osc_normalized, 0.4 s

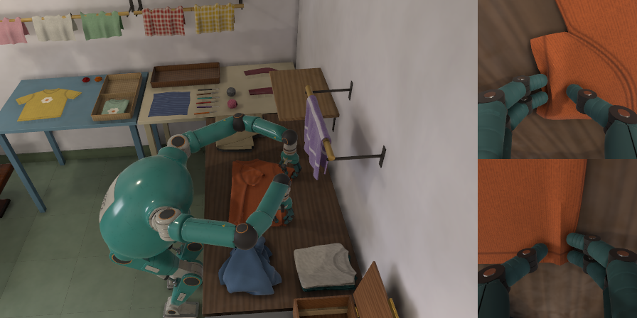R 562 -114 798, 2 0 -100, 100 1 2, 22, tips 0 -20 145, 12 19 147, -12 19 147. L 639 173 798, 5 2 -100, -84 54 -3, 21, tips 0 19 145, 12 -19 146, -12 -18 147. Base. Camera 397 -1225 2170, 0 74 -67, 100 -4 -5

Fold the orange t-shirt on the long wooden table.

[-0.037, -0.001, -0.001, 0.000, 0.000, 0.000, 0.89, 0.000, 0.029, 0.004, 0.000, -0.028, 0.000, 0.000, -0.039, 0.000, -0.030, 0.019, -0.002, 0.000, 0.000, 0.000, 0.88, 0.000, -0.027, -0.001, 0.000, 0.027, 0.004, 0.000, 0.034, 0.000, 0.000, 0.000, 0.000]
